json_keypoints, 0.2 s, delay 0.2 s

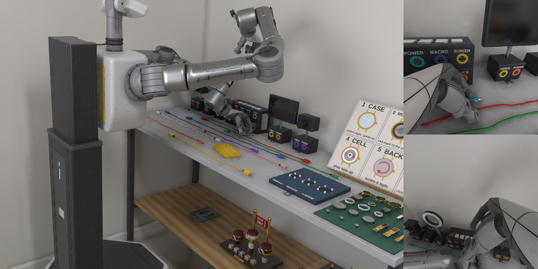R 642 -78 390, 4 58 -81, 100 -7 0, 14, tips 16 30 122, 18 72 123, 7 47 80, -11 44 71. L 701 -105 6, 7 -58 -81, -100 -8 -3, 1, tips 17 -36 122, 20 -60 122, 7 -47 81, -11 -43 71. Base. Camera -730 -1476 655, 61 73 -32, 78 -62 6
{"right": {"points": [637.1, -147.9, 488.0, 625.1, -77.0, 390.4, 658.9, -79.5, 390.4], "thumb": [16.3, 29.6, 121.7], "index": [17.9, 72.3, 123.3], "middle": [6.7, 47.1, 80.1], "ring": [-10.8, 43.7, 71.2]}, "left": {"points": [692.5, -34.8, 102.7, 690.6, -105.7, 5.3, 711.4, -104.0, 5.9], "thumb": [17.3, -36.0, 122.2], "index": [19.5, -59.5, 122.2], "middle": [7.1, -46.8, 80.6], "ring": [-10.8, -43.2, 71.0]}, "base": [0.0, 0.0, 0.000]}

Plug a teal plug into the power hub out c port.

{"right": {"points": [638.5, -148.3, 487.3, 626.5, -77.3, 389.8, 660.2, -79.8, 389.7], "thumb": [16.7, 29.4, 121.8], "index": [17.9, 72.5, 123.4], "middle": [6.7, 46.6, 80.4], "ring": [-10.8, 43.9, 71.1]}, "left": {"points": [699.6, -32.9, 98.5, 693.8, -103.2, 0.9, 714.1, -101.8, 0.8], "thumb": [18.5, -47.3, 118.3], "index": [21.4, -50.4, 118.6], "middle": [7.1, -46.7, 76.3], "ring": [-10.8, -43.2, 68.0]}, "base": [-0.2, 0.0, 0.000]}
